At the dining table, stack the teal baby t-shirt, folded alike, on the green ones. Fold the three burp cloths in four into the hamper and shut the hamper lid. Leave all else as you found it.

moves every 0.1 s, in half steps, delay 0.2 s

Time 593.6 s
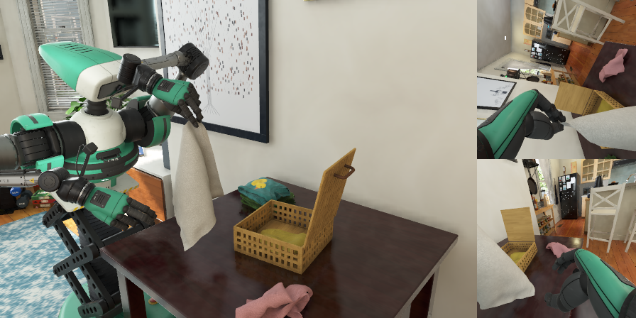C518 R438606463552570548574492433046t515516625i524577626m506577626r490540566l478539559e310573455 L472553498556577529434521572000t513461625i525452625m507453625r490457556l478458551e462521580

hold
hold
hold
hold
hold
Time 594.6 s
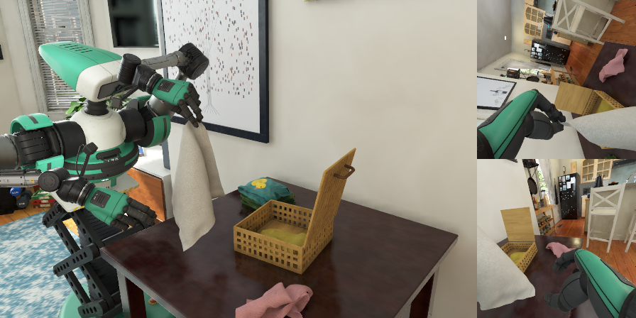C518 R438606463552570548574492433046t515516625i524577626m506577626r490540566l478539559e310573455 L472553498556577529434521572000t513461625i525452625m507453625r490457556l478458551e462521580

hold
hold
hold
hold
hold
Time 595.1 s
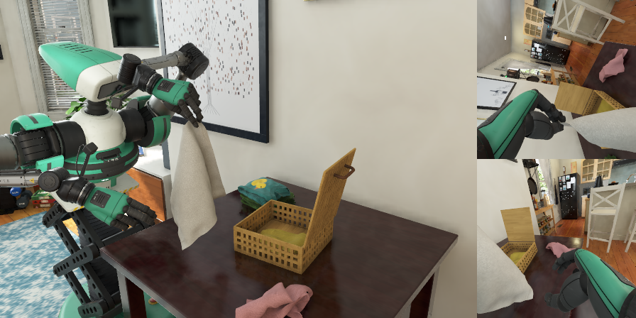C518 R438606463552570548574492433046t515516625i524577626m506577626r490540566l478539559e310573455 L472553498556577529434521572000t513461625i525452625m507453625r490457556l478458551e462521580

hold
hold
hold
hold
hold
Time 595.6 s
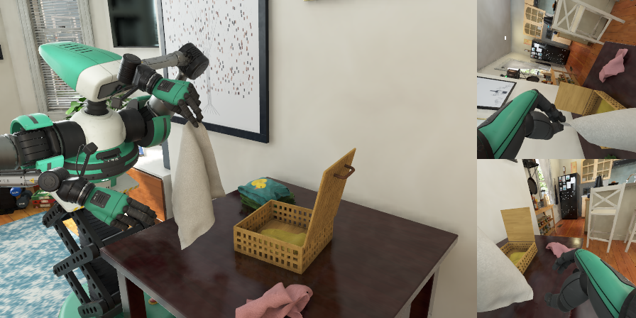C518 R438606463552570548574492433046t515516625i524577626m506577626r490540566l478539559e310573455 L472553498556577529434521572000t513461625i525452625m507453625r490457556l478458551e462521580

hold
hold
hold
hold
hold
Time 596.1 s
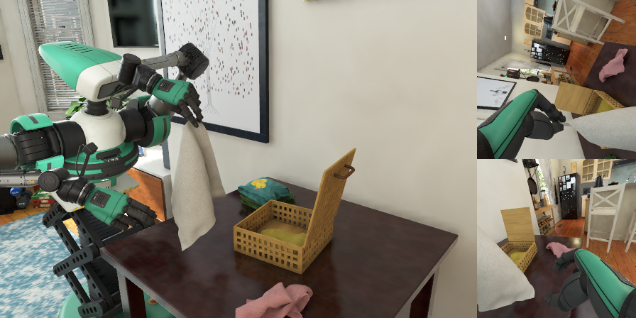C518 R438606463552570548574492433046t515516625i524577626m506577626r490540566l478539559e310573455 L472553498556577529434521572000t513461625i525452625m507453625r490457556l478458551e462521580

hold
hold
hold
hold
hold
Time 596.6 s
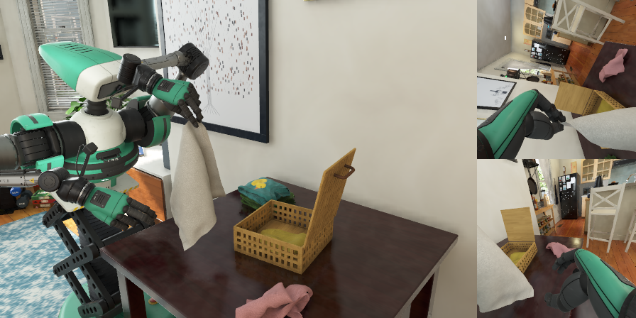C518 R438606463552570548574492433046t515516625i524577626m506577626r490540566l478539559e310573455 L472553498556577529434521572000t513461625i525452625m507453625r490457556l478458551e462521580

hold
hold
hold
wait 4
L500502502500506498500
L502502502502512498500
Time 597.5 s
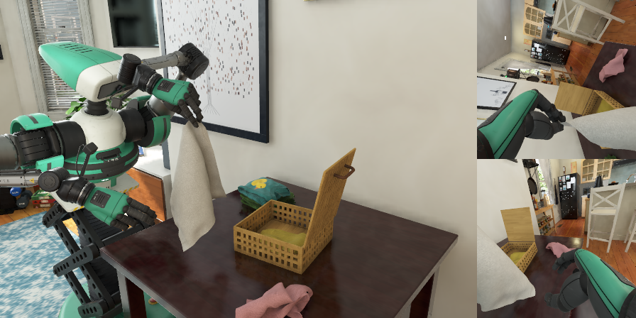C518 R438606463552570548574492433046t515516625i524577626m506577626r490540566l478539559e310573455 L472553498556577529434521572000t513461625i525452625m507453625r490457556l478458551e462521580

L501502504502518498500
L503502505502522498500
L503502505503526496500e527514531
L503502505501528496500e533522530
L503502505500530498500
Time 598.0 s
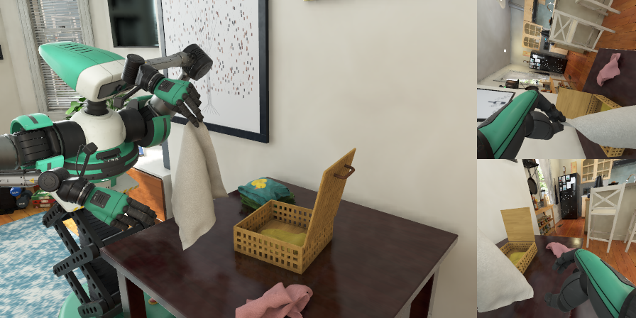C518 R438606463552570548574492433046t515516625i524577626m506577626r490540566l478539559e310573455 L473553498561576522446521581000t513461625i525452625m507453625r490457556l478458551e465522584

L503502507502530498500e533528530
L501502506503528496500e536534527
L503504505503528496500
L503502505503530496500
L501502504503530496500
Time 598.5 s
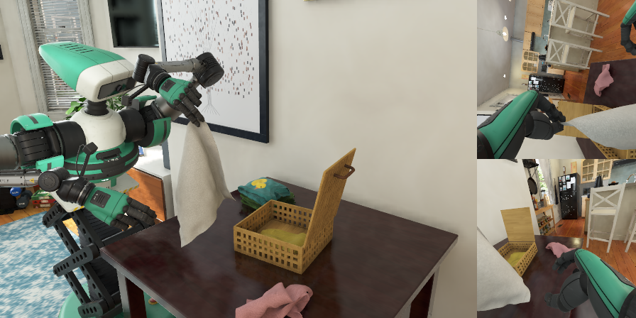C518 R438606463552570548574492433046t515516625i524577626m506577626r490540566l478539559e310573455 L474553499568573505471520593000t513461625i525452625m507452625r490457556l478458551e474530592

L501502506502530498500
L501502504502530498500
L503500505503528496500
L501502504503528496500
L499502504502530498500
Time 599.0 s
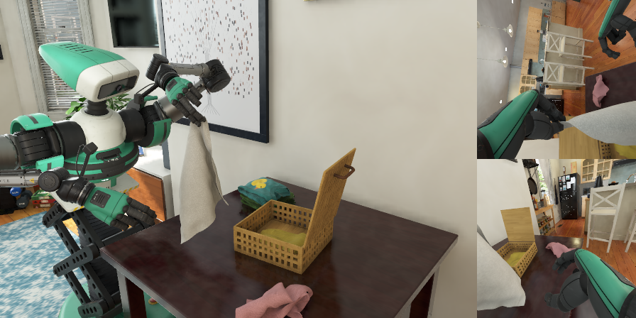C518 R438606463552570548574492433046t515516625i524577626m506577626r490540566l478539559e310573455 L474553499569572489496519598000t513461625i525452625m507453625r490457556l478458551e480537602

L499502504501530496500
L501504504501528496500e507518532
L501502504501528496500
L499502504501530496500
L499502504501530496500
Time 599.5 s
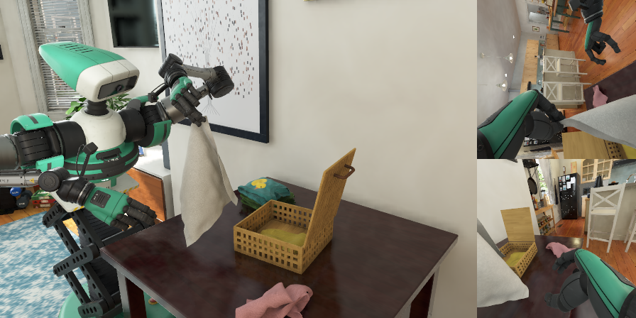C518 R438606463552570548574492433046t515516625i524577626m506577626r490540566l478539559e310573455 L475553499566569470526516595000t513461625i525452625m507453625r490457556l478458551e483543610

L501504504501530496500
L501502504501530496500
L501502504501528496500
L501502504501528496500
L502502502501530496500
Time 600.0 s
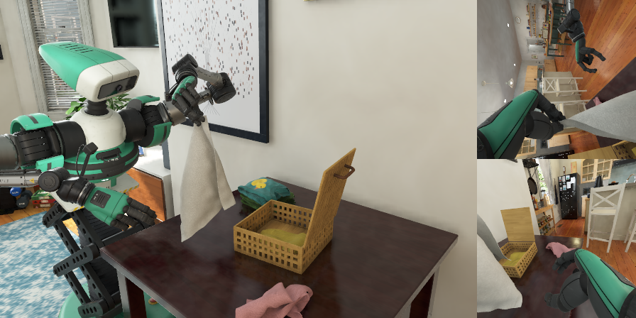C518 R438606463552570548574492433046t515516625i524577626m506577626r490540566l478539559e310573455 L474553500558567453552514584000t513461625i525452625m507453625r490457556l478458551e485550617

L502504502501528496500
L500502502500518498500
Le497494504
hold
hold
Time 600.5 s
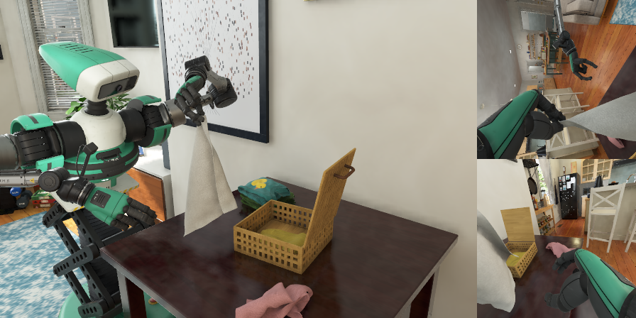C518 R438606463552570548574492433046t515516625i524577626m506577626r490540566l478539559e310573455 L474553500548566442570512571000t513461625i525452625m507453625r490457556l478458551e486555619

hold
L500502502500512498500
L499502504501524496500
L501504504501528496500
L501504504501530494500
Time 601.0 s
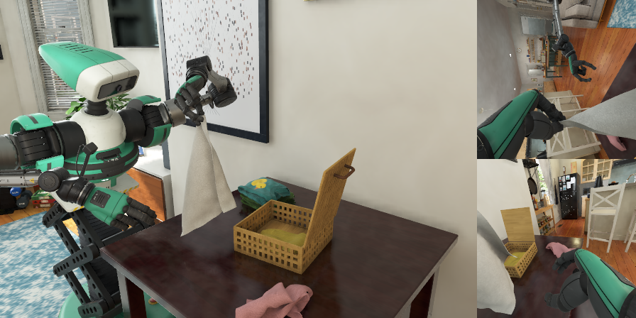C518 R438606463552570548574492433046t515516625i524577626m506577626r490540566l478539559e310573455 L474553500545565439574511567000t513461625i525452625m507453625r490457556l478458551e486555620

L501502504499530496500
L500502502499530496500
L500502502501530496500
L499502504501530496500
L499502504499530496500
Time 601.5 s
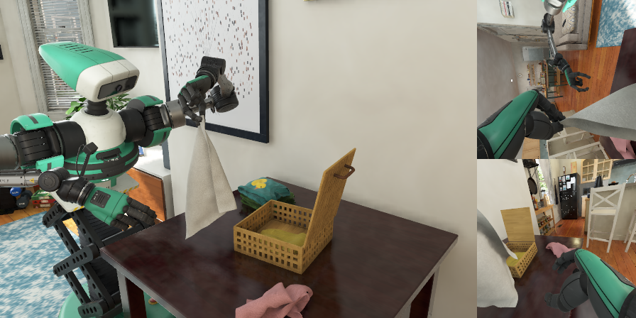C518 R438606463552570548574492433046t515516625i524577626m506577626r490540566l478539559e310573455 L474553501530563428590507544000t513461625i525453625m507453625r490457556l478458551e488560618

L499504504499530496500e505502485
Re498496500 L497504504501528496500
L498502502501528496500
L495500503499530496500
L497504504501528496500
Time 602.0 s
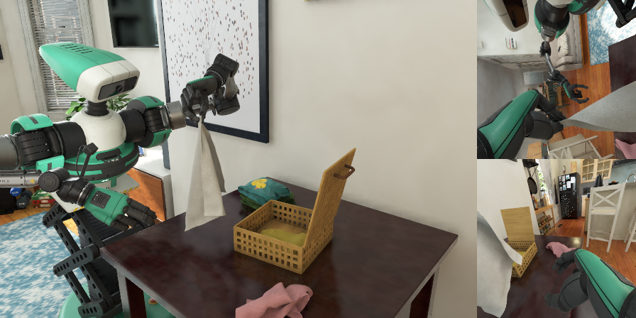C518 R438606463552570548574491433046t515516625i524577626m506577626r490540566l478539559e310573455 L473553501511562423598504517000t513461625i525453625m507453625r490457556l478458551e489562614

L498502502501526496500
L498502502500524498500
L496502501500520498500
L498502502498514498500
hold
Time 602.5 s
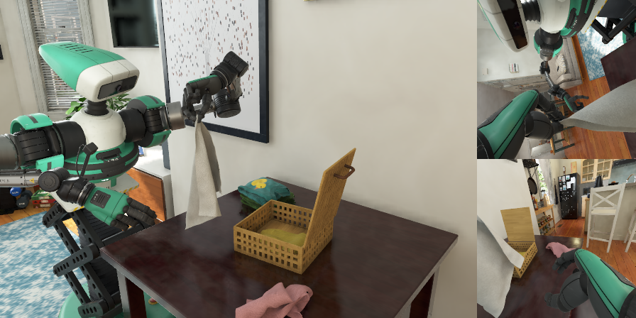C518 R438606463552570548574492433046t515516625i524577626m506577626r490540566l478539559e310573455 L471553502493562422600501492000t513461625i525452625m507453625r490457556l478458551e490563606

L500502502500502500500
hold
hold
L498502500
hold
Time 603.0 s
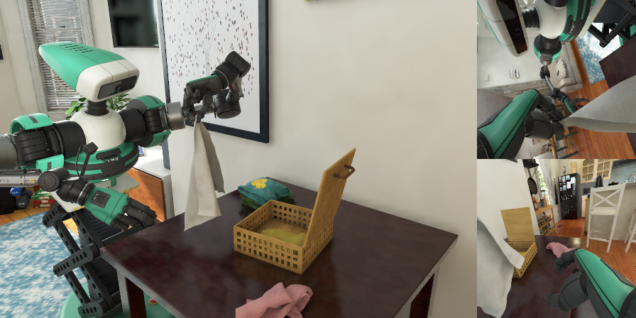C518 R438606463552570548574492433046t515516625i524577626m506577626r490540566l478539559e310573455 L471553502490561422599500487000t513461625i525452625m507453625r490457556l478458551e491563604

hold
hold
hold
hold
hold
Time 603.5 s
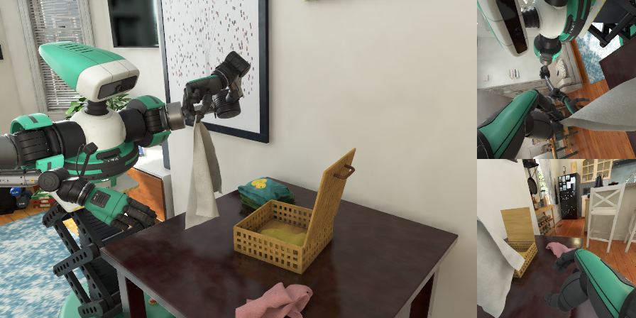C518 R438606463552570548574492433046t515516625i524577626m506577626r490540566l478539559e310573455 L471553502490562422599500487000t513461625i525452625m507453625r490457556l478458551e491563604

hold
hold
hold
hold
hold
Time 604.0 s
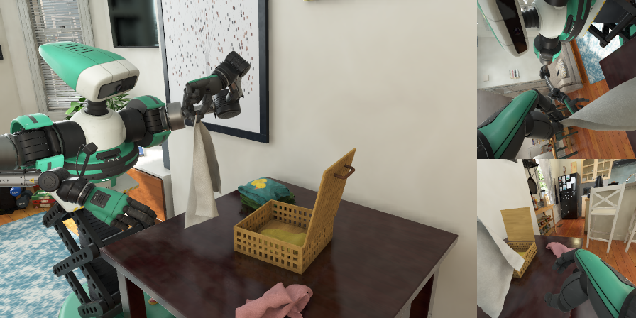C518 R438606463552570548574492433046t515516625i524577626m506577626r490540566l478539559e310573455 L471553502490562422599500487000t513461625i525452625m507453625r490457556l478458551e491563604

hold
hold
hold
hold
hold
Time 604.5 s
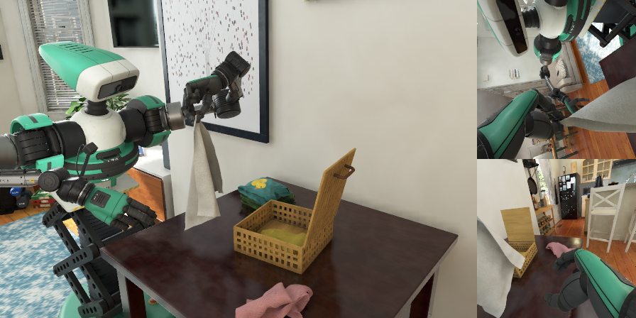C518 R438606463552570548574492433046t515516625i524577626m506577626r490540566l478539559e310573455 L471553502490562422599500487000t513461625i525452625m507453625r490457556l478458551e491563604

hold
hold
hold
hold
hold
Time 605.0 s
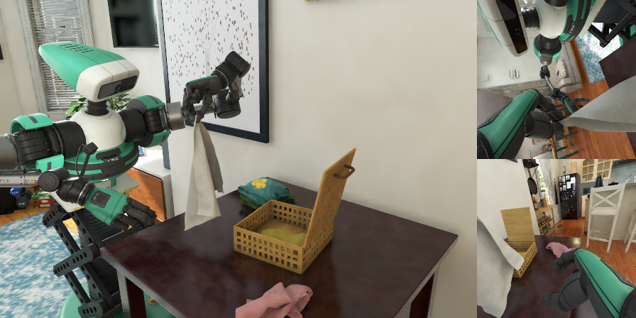C518 R438606463552570548574492433046t515516625i524577626m506577626r490540566l478539559e310573455 L471553502490562422599500487000t513461625i525452625m507453625r490457556l478458551e491563604

hold
hold
hold
hold
hold
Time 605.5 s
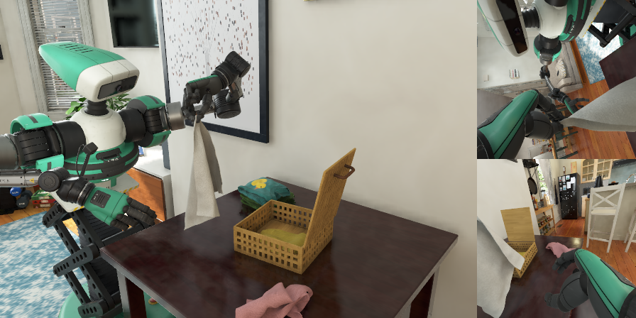C518 R438606463552570548574492433046t515516625i524577626m506577626r490540566l478539559e310573455 L471553502490562422599500487000t513461625i525452625m507453625r490457556l478458551e491563604

hold
hold
hold
R501504504499504496500
R503504509499508494500
R504506513500510490500
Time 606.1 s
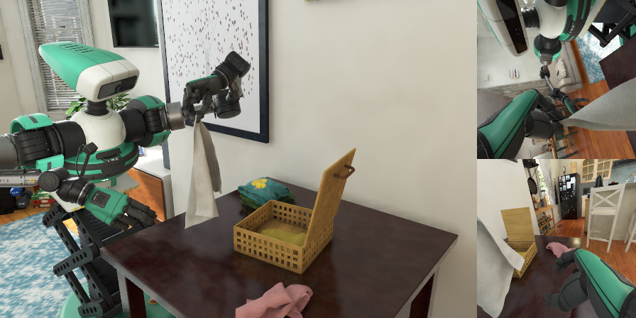C518 R438606463552570548573491433046t515516625i524577626m506577626r490540566l478539559e310573455 L471553502490562422599500487000t513461625i525452625m507453625r490457556l478458551e491563604

R507506516501512486500
R509508518501516484500
R511508520499518484500
R512510523499518484500
R514508523499516482500
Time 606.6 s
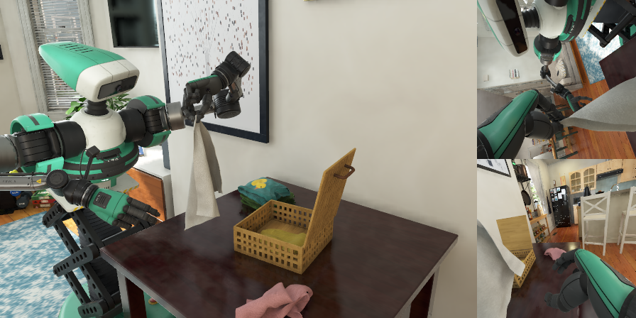C518 R441607466565564541563483425046t515516625i524577626m506577626r490540566l478539559e309575456 L471553502490562422599500487000t513461625i525452625m507453625r490457556l478458551e491563604

R516508523499516482500
R516508523499518482500
R518508524499518482500
R518510524499518482500
R520510524497516481500e552514481
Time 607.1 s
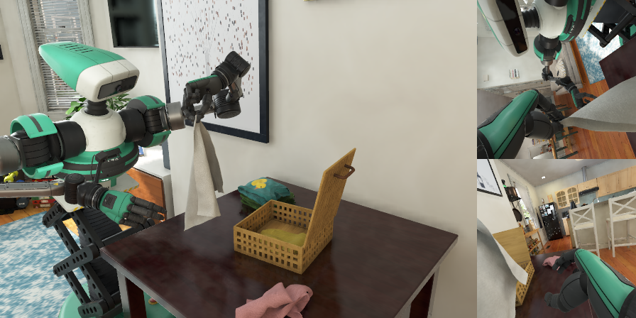C518 R445608472579553530549474417046t515516625i524577626m506577626r490540566l478539559e315578453 L471553502490562422599500487000t513461625i525452625m507453625r490457556l478458551e491563604

R520510524497516481500
R522510524499518482500
R524510525499518482500
R528510525499516482500
R528512523499516484500e568554504
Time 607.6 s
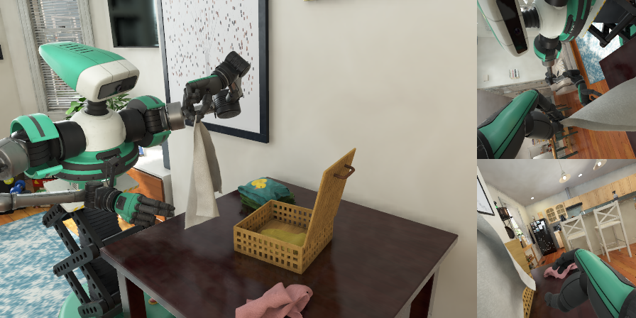C518 R450610478591539515529467410046t515516625i524577626m506577626r490540566l478539559e330584448 L471553502490562422599500487000t513461625i525452625m507453625r490457556l478458551e491563604

R529512521499516484500e559562513
R525510519499514486500e552558517
R522506516500512488500e540544515
R516508513499508492500e530536514
R509504508499504496500e515518509
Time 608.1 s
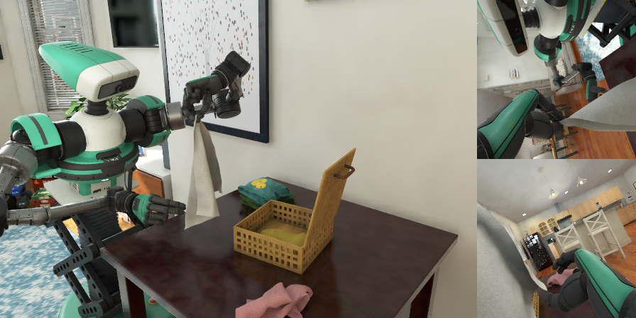C518 R459611483597523500509463408046t515516625i524577626m506577626r490540566l478539559e348599450 L471553502490562422599500487000t513461625i525452625m507453625r490457556l478458551e491563604

Re504504503
hold
hold
hold
hold
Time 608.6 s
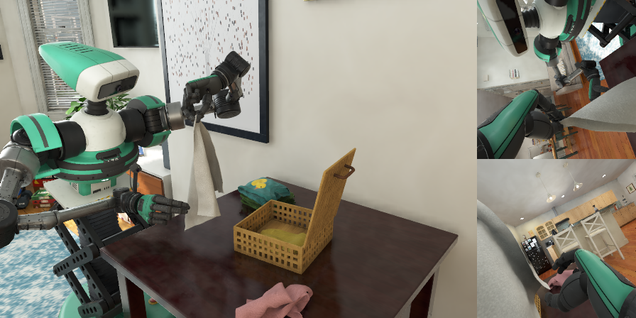C518 R460612485598520497505462407046t515516625i524577626m506577626r490540566l478539559e351604453 L471553502490562422599500487000t513461625i525452625m507453625r490457556l478458551e491563604

hold
hold
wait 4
R504502499t500503500i500497500m500497500
R508504499t500504499i500498499m500498499
R514504499t501510498i500495499m500495498r500500498l501500499
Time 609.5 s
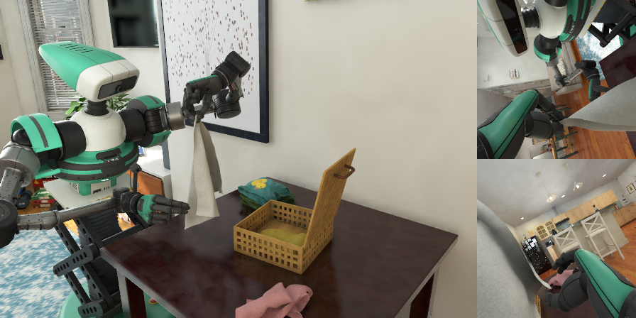C518 R460612485598520497505462407046t515516625i524577626m506577626r490540566l478539559e351604452 L471553502490562422599500487000t513461625i525452625m507453625r490457556l478458551e491563604

R520506500t500502500i500499500m500499500r501500500l500500501e513510506
R522506500t500506499i500497500m500497500r500500499l500500499e513516508
R523506498t500497501i500500501m500501501r500500501l500500501e511516508
R523506498e513508506
R521506498500500498500i500501500e515502505
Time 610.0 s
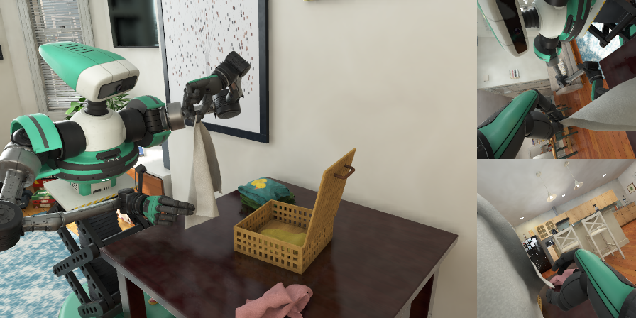C518 R465613484598520497505462407035t515523624i524573625m506573625r490540565l478539559e354606454 L471553502490562422599500487000t513461625i525452625m507453625r490457556l478458551e491563604

R521506498
R521506498
R516504499
R510504500e505508505
R506502501e501508504
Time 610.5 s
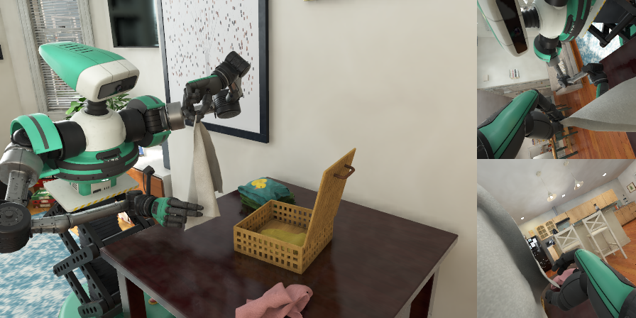C518 R471614484598519497505463407038t515521624i524573625m506573625r490540566l478539560e358608456 L471553502490562422599500487000t513461625i525452625m507453625r490457556l478458551e491563604

hold
hold
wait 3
Rt500503500i500498500m500497500
Rt500506500i500496500m500495500
Ri500496500m500495500
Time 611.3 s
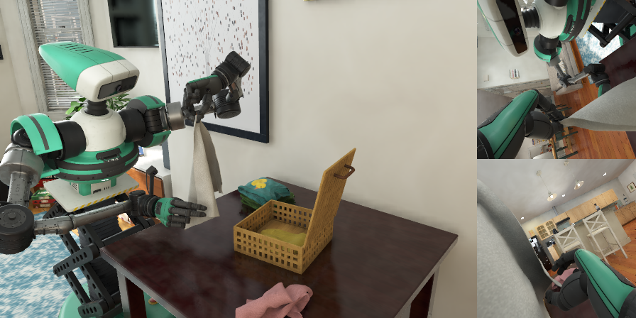C518 R473614484598519497505463407038t515521624i524573625m506573625r490540566l478539560e359610456 L471553502490562422599500487000t513461625i525452625m507453625r490457556l478458551e491563604

Rt500505500i500496500m500495500
Rt500504500i500496500m500495500
Rt500504500i500496500m500495500
Rt500504500i500496500m500495500
Rt500504500i500496500m500495500
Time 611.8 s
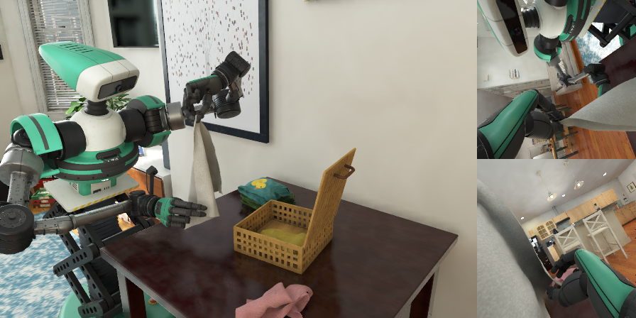C518 R473614484598519497505463407024t515528624i524567625m506566625r490540566l478539560e359610456 L471553502490562422599500487000t513461625i525452625m507453625r490457556l478458551e491563604

Rt499504500i500496500m500495500
Rt499504500i500495500m500495500
Rt500505500i500495500m500495500
Rt500505500i500495500m500495500
Rt500505500i500495500m500495500
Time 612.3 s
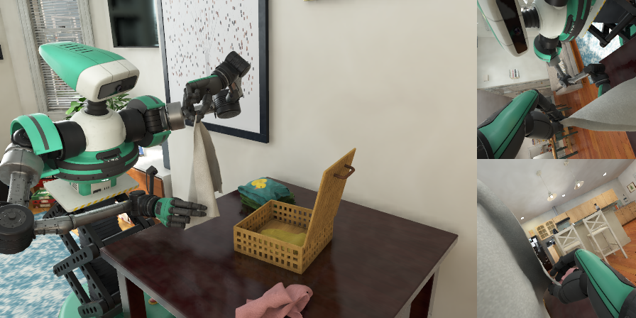C518 R473614484598519497505463407011t515534625i524561625m506558625r490540566l478539560e359610456 L471553502490562422599500487000t513461625i525452625m507453625r490457556l478458551e491563604

Rt500505500i500495500m500495500
Rt500505500i500495500m500495500
Rt500506500i500494500m500494500
Rt500507499i500494499
Rt500505498i499497499m500496498
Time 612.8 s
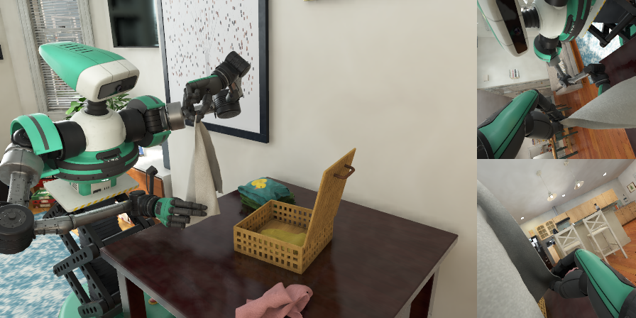C518 R473614484598519497505463407000t515539625i524554626m506552626r490540566l478539560e359610456 L471553502490562422599500487000t513461625i525452625m507453625r490457556l478458551e491563604

Rt501513496i498494498m499493496r500500499l500500499
Rt502520493i497492497m499490494r500500497l501500497
Rt502523492i497490496m498488494
Rr500500497l501501497
Rr500500497
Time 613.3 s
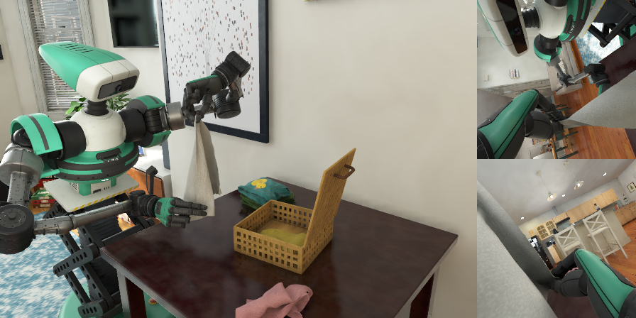C518 R473614484598519497505463407000t515540626i524551626m508550627r490540564l479539558e359610456 L471553502490562422599500487000t513461625i525452625m507453625r490457556l478458551e491563604

Rr500500497l500500498
Rr500500497l500500498
Rl500500498
Rr500501497l500501498
Rl500501498
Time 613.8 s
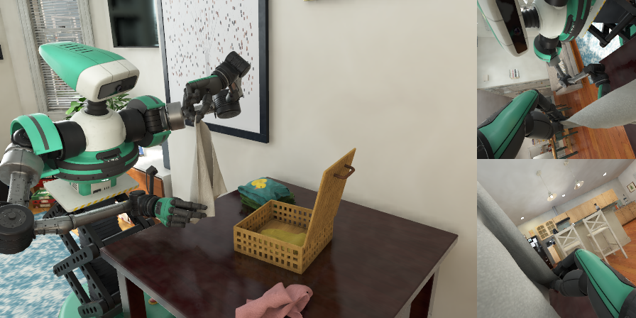C518 R473614484598519497505463407000t513541625i524551626m503549626r490540560l479540555e359610456 L471553502490562422599500487000t513461625i525452625m507453625r490457556l478458551e491563604

Rl500501498
Rr500501499
Rl500501499
Rr500501499
Rr499501499
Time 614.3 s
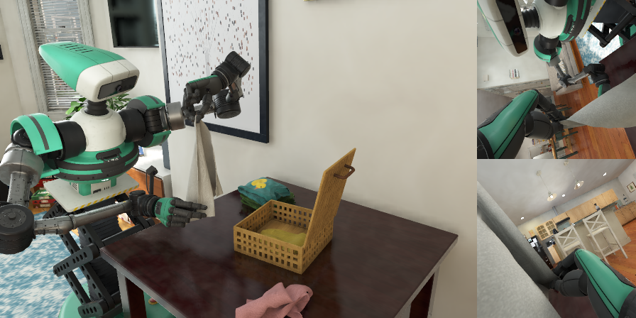C518 R473614484598519497505463407000t513541625i524551626m503549626r490541557l478541551e359610456 L471553502490562422599500487000t513461625i525452625m507453625r490457556l478458551e491563604

Rr499501499
Rr500501499
hold
Rr500501500
hold
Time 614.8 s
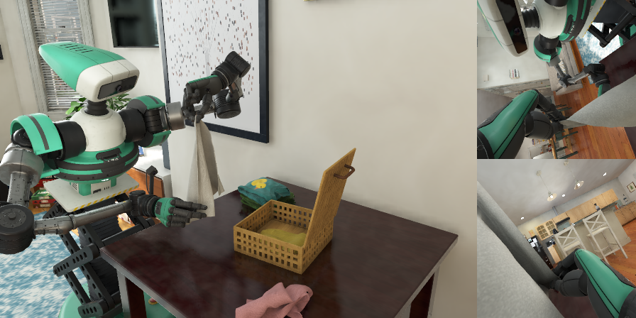C518 R473614484598519497505463407000t513541625i524551626m503549626r490543556l478542551e359610456 L471553502490562422599500487000t513461625i525452625m507453625r490457556l478458551e491563604

hold
hold
hold
hold
hold
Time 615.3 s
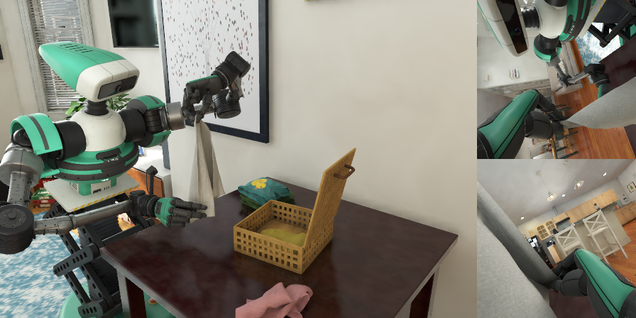C518 R473614484598519497505463407000t513541625i524551626m503549626r490543556l478542551e359610456 L471553502490562422599500487000t513461625i525452625m507453625r490457556l478458551e491563604

hold
hold
hold
hold
hold
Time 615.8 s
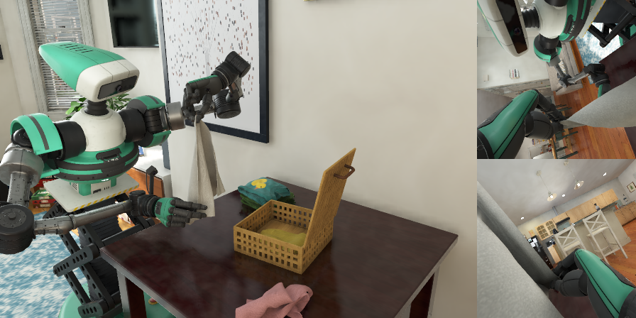C518 R473614484598519497505463407000t513541625i524551626m503549626r490543556l478542551e359610456 L471553502490562422599500487000t513461625i525452625m507453625r490457556l478458551e491563604

hold
hold
hold
hold
hold
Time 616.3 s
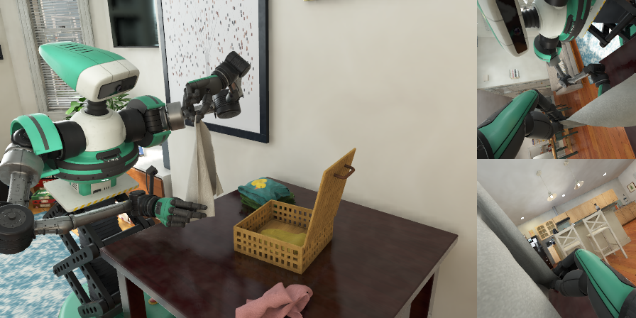C518 R473614484598519497505463407000t513541625i524551626m503549626r490543556l478542551e359610456 L471553502490562422599500487000t513461625i525452625m507453625r490457556l478458551e491563604

hold
hold
hold
hold
hold
